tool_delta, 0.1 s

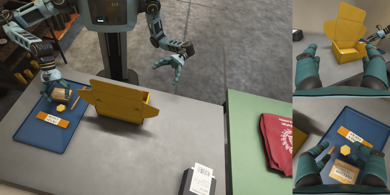R -359 705 421, 20 78 -60, -95 1 -30, 57, tips 19 -37 131, 19 37 131, -19 36 131, -19 -36 131. L 155 645 553, -62 7 -78, -78 -18 60, 112, tips 19 66 131, 19 -66 131, -19 -66 131, -19 66 131. Base. Camera 1603, 7 85 53, 100 -9 0

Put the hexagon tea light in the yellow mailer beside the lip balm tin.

R498514502496500504501t500500500i500500500m500500500r500500500 L500500500 B500500500
